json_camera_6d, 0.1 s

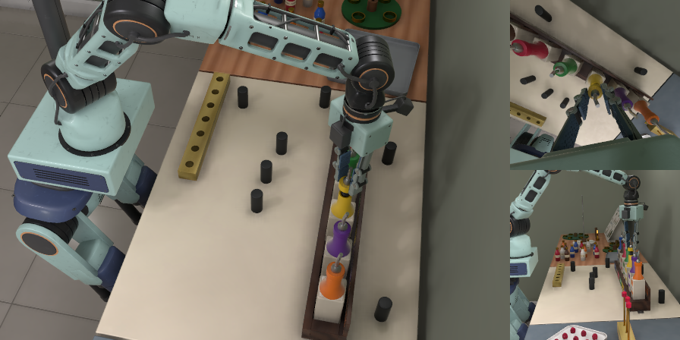R 177 15 1146, 0 63 78, 56 65 -52, 29. Base. Camera 1903, 0 -63 -77
{"arm": {"position": [0.177, 0.015, 1.146], "rotation": [0.831, -0.434, 0.346, 0.556, 0.645, -0.524], "gripper": 0.029}, "base": [0.000, 0.000, 0.000]}

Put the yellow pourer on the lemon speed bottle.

{"arm": {"position": [0.177, 0.026, 1.159], "rotation": [0.831, -0.435, 0.347, 0.557, 0.644, -0.525], "gripper": 0.001}, "base": [0.000, 0.000, 0.000]}
